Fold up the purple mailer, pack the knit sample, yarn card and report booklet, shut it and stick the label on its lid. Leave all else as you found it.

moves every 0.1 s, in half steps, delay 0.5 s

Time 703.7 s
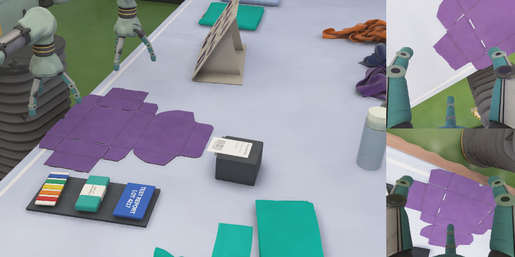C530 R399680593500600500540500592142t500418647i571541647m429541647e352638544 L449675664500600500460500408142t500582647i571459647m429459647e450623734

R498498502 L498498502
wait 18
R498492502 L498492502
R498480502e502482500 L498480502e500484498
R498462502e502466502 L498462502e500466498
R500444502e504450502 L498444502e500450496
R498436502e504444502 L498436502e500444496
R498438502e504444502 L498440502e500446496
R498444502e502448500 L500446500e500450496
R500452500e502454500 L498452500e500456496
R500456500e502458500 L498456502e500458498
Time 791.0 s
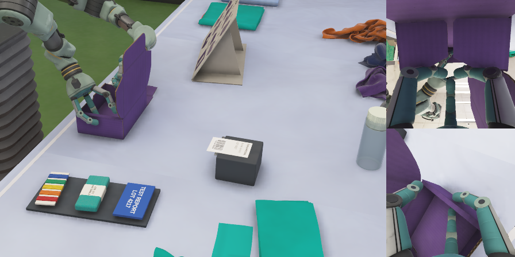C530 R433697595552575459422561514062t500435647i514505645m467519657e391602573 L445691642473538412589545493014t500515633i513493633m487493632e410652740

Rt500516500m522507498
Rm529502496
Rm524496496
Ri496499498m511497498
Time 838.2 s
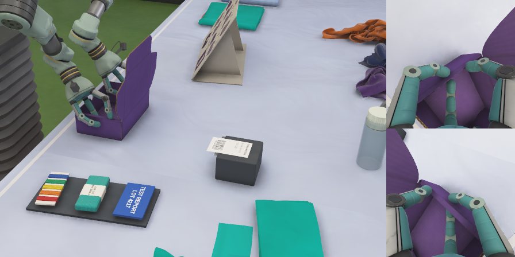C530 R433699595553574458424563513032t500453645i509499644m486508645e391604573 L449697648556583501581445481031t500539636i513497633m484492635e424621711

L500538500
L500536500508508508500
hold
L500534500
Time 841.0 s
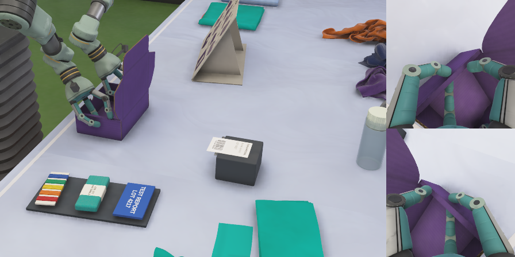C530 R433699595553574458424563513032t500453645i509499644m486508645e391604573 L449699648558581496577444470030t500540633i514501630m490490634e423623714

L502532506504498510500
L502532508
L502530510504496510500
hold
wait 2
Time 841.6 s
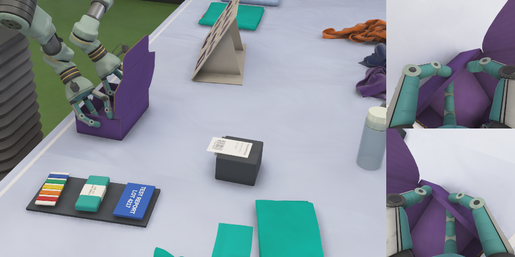C530 R433699594553574459424563513032t500453645i509499644m486508645e391604573 L449699648558581495577444470030t500540633i514501630m490490634e423623714

hold
L502528508
L502524508
L502520506
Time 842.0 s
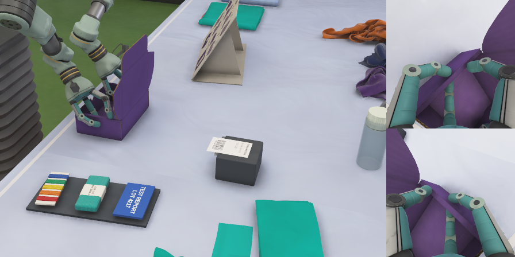C530 R433699594553574459424563513032t500453645i509499644m486508645e391604573 L449699648558582496577444470030t500540633i514501630m490490634e423623714

L500516506
L500512506
L500510504
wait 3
L500508504504496504500t500498501i492501496m505501497
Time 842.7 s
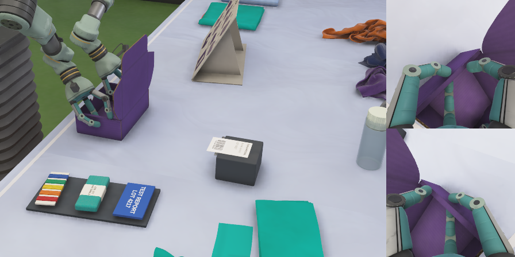C530 R433699594553574459424563513032t500453645i509499644m486508645e391604573 L449699648557582496578445470029t500539634i514500631m489490634e423622714

L500502504502494504500t500501500i499500500m500501500
L500498504502492504500t500502502i501499500m499499500
L500494502502492504500t500502503i503498500m498498500
L500490500502492502500t500504505i504498500m497497499
L498490500500492500500t500507508i510492500m490494498
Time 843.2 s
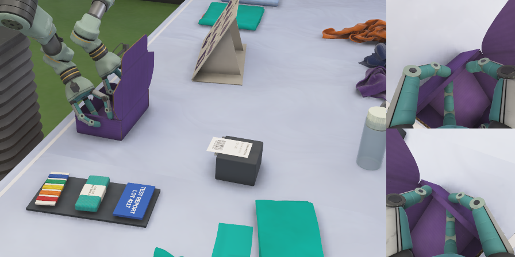C530 R433699594553574459424563513032t500453645i509499644m486508645e391604573 L449698648556583496578445470029t500538634i514499631m489489635e423622714

L498490498500492500500t500506509i516487504m482492502
L498492498500494500500t500500505i513487504m484495502
L500494498500496500500t500495500
Lt500492496i503495502
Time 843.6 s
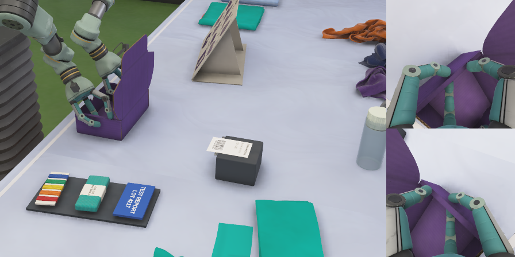C530 R433699594553574459424563513032t500453645i509499644m486508645e391604573 L449698649555583499580447472033t500541636i515498631m487488635e424621712

Lt500493493m499500500
Lt500494493
Lt500496495
hold
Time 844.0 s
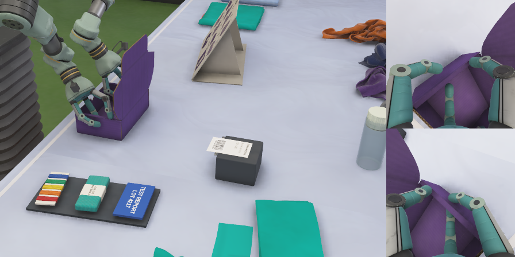C530 R433699594553574459424563513032t500453645i509499644m486508645e391604573 L449697649555583502581447476058t500546645i529486635m472482636e424620711

hold
Rt500503500i493499497m502501500 Lt500505506i507495509m493497509
Rt500501500i499500500m501500500 Lt500508509
Rt500498501i501501500m499501500
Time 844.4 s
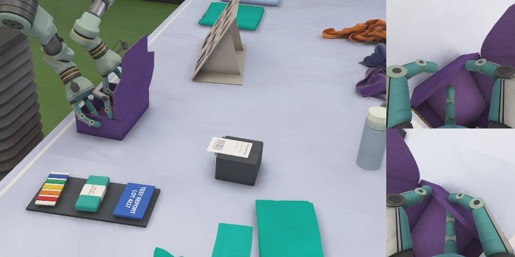C530 R433699594553574459424563513032t500453645i509499644m486508645e391604573 L449697649555583502581446476055t500536638i530483636m470482636e424620711

Rt500498502i502502500m497502500
Rt500497501i503503499m496503499 Li500500501m500500501
Rt500494501i508508496m493504496
Rt500488501i520516492m484509492
Rt500484501i527520503m477514503
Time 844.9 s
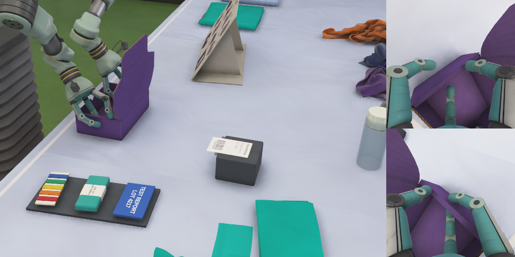C530 R433699595553574459423563513034t500451645i510498645m486508645e391604573 L449697649555583502581447476068t500541643i537479644m463479644e424620711

Rt500487500i522516505m481511505
Rt500492500i512509506m490506506
Rt500503500
Rt500509500i500501500m501500500 L496496500
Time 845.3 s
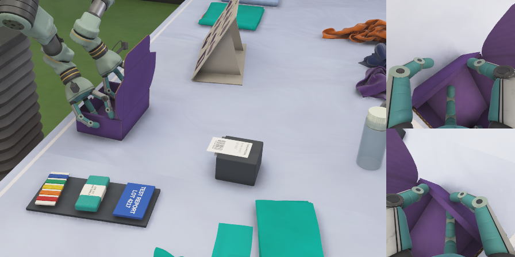C530 R433700595553574458423563514045t500444646i514503642m481510642e391604573 L449697649555583502581446476071t500543645i537478646m462479645e424620711

Rt500511500
Rt500509500
Rt500508501
Rt500508501m501499500
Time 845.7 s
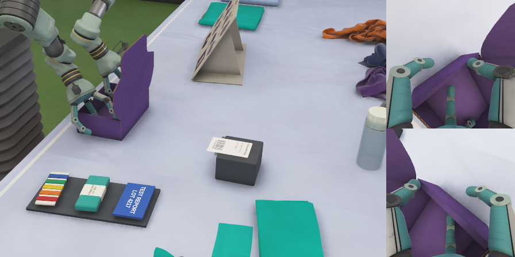C530 R433701594552575459422561514089t500429646i538521646m461522646e391605573 L450697649555583502581447476070t500543645i537478646m463479645e424620711

Rt500508501
Rt500508500
Rt500508500
Rt500508500
